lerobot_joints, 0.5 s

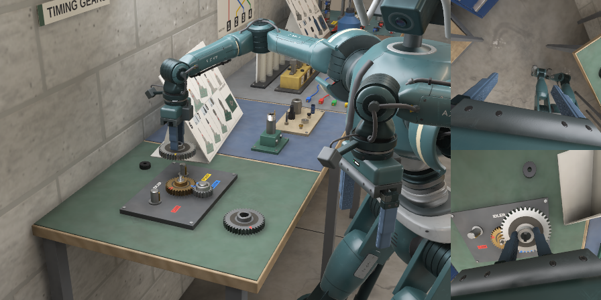R joints 98 69 -107 93 -88 80 -122, 459 -414 114, 1 0 -100, -58 -82 -1, 31. L joints 0 112 17 124 117 -91 38, 317 344 287, 0 0 -100, 0 -100 0, 110. Torso joints 409. Base. Camera 767 1048 789, -27 -87 -42, -96 29 0
{"right_j1.pos": 98.1, "right_j2.pos": 69.3, "right_j3.pos": -107.2, "right_j4.pos": 93.0, "right_j5.pos": -87.6, "right_j6.pos": 79.9, "right_j7.pos": -121.5, "right_grip.pos": 29, "left_j1.pos": -0.3, "left_j2.pos": 111.8, "left_j3.pos": 17.3, "left_j4.pos": 124.3, "left_j5.pos": 117.4, "left_j6.pos": -90.9, "left_j7.pos": 37.9, "left_grip.pos": 100, "t1.pos": 408.8, "forward.pos": 0.0, "left.pos": 0.0, "turn_left.pos": 0.0}

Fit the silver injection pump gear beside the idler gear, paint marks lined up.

{"right_j1.pos": 98.3, "right_j2.pos": 71.0, "right_j3.pos": -107.1, "right_j4.pos": 96.2, "right_j5.pos": -88.3, "right_j6.pos": 80.2, "right_j7.pos": -122.5, "right_grip.pos": 0, "left_j1.pos": 0.1, "left_j2.pos": 111.4, "left_j3.pos": 17.1, "left_j4.pos": 124.4, "left_j5.pos": 117.2, "left_j6.pos": -91.1, "left_j7.pos": 38.0, "left_grip.pos": 100, "t1.pos": 409.2, "forward.pos": -0.2, "left.pos": -0.3, "turn_left.pos": 0.0}
